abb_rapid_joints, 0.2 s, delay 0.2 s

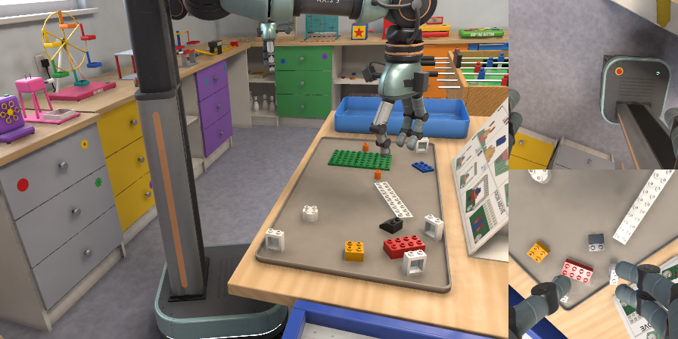R joints -1 48 83 48 -84 -39, 402 -530 947, 0 0 -100, 84 55 0, 40, tips 0 -29 145, 12 28 146, -12 28 146. L joints -34 20 132 16 -96 103, 236 281 954, 1 0 -100, 0 -100 0, 126, tips 0 75 145, 12 -74 147, -12 -74 147. Torso joints 900. Base. Camera 140 -1199 1222, 1 91 -42, 100 -4 -6
T_ROB_R: MoveAbsJ [-1.3,48.1,82.6,48.2,-83.5,-38.9], vmax, fine, tool0;
T_ROB_R: g_MoveTo 40.0;
T_ROB_R: Set_thumb [0.0,-29.2,145.4];
T_ROB_R: Set_index [11.5,27.9,146.4];
T_ROB_R: Set_middle [-11.5,27.9,146.4];
T_ROB_L: MoveAbsJ [-34.1,19.5,132.2,16.2,-95.9,103.0], vmax, fine, tool0;
T_ROB_L: g_MoveTo 126.1;
T_ROB_L: Set_thumb [0.0,75.1,145.4];
T_ROB_L: Set_index [11.5,-74.1,146.5];
T_ROB_L: Set_middle [-11.5,-74.1,146.5];
Set_torso [899.7];
Set_base [0.0,0.0,0.0];

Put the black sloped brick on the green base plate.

T_ROB_R: MoveAbsJ [-0.8,47.7,82.1,47.9,-83.7,-39.2], vmax, fine, tool0;
T_ROB_R: g_MoveTo 40.2;
T_ROB_R: Set_thumb [0.0,-29.2,145.5];
T_ROB_R: Set_index [11.5,28.2,146.5];
T_ROB_R: Set_middle [-11.5,28.2,146.5];
T_ROB_L: MoveAbsJ [-33.6,19.4,131.8,16.2,-96.0,102.9], vmax, fine, tool0;
Set_base [-0.7,0.3,0.0];
